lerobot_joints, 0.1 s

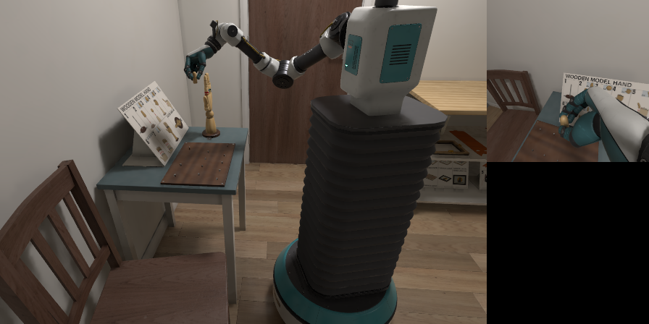R joints 34 42 102 61 -82 41, 568 -334 1083, 13 61 -78, 97 -23 -1, 9, tips 15 33 124, 24 57 125, 6 57 125, -10 42 56, -22 42 51. Torso joints 357. Base. Camera 537 874 1366, -11 -86 -50, -99 14 -2
{"j1.pos": 34.1, "j2.pos": 42.0, "j3.pos": 102.4, "j4.pos": 60.9, "j5.pos": -81.5, "j6.pos": 41.3, "grip.pos": 10, "thumb_x.pos": 14.8, "thumb_y.pos": 32.7, "thumb_z.pos": 124.4, "index_x.pos": 24.5, "index_y.pos": 56.6, "index_z.pos": 125.5, "middle_x.pos": 5.8, "middle_y.pos": 57.5, "middle_z.pos": 125.1, "ring_x.pos": -10.4, "ring_y.pos": 42.4, "ring_z.pos": 56.1, "little_x.pos": -21.8, "little_y.pos": 41.6, "little_z.pos": 51.0, "t1.pos": 356.8, "forward.pos": 0.0, "left.pos": 0.0, "turn_left.pos": 0.0}

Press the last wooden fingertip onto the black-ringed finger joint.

{"j1.pos": 32.3, "j2.pos": 50.4, "j3.pos": 98.0, "j4.pos": 67.7, "j5.pos": -76.2, "j6.pos": 38.5, "grip.pos": 0, "thumb_x.pos": 16.0, "thumb_y.pos": 47.0, "thumb_z.pos": 120.2, "index_x.pos": 22.5, "index_y.pos": 48.6, "index_z.pos": 122.5, "middle_x.pos": 5.5, "middle_y.pos": 50.8, "middle_z.pos": 122.2, "ring_x.pos": -10.6, "ring_y.pos": 42.6, "ring_z.pos": 55.9, "little_x.pos": -21.4, "little_y.pos": 41.6, "little_z.pos": 50.9, "t1.pos": 356.8, "forward.pos": 0.0, "left.pos": 0.0, "turn_left.pos": 0.0}
